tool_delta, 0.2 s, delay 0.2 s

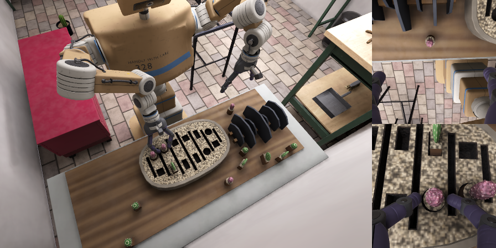R -76 784 292, 26 83 -49, -89 0 -46, 33, tips 0 -25 146, 0 25 147. L 234 635 525, 0 100 0, -89 0 -46, 126, tips 0 75 146, 0 -74 147. Base. Camera 872, 2 89 46, 100 -3 0

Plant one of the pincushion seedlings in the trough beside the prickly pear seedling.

R507500489500500500503t500499500i500501500 L500500500 B500500500
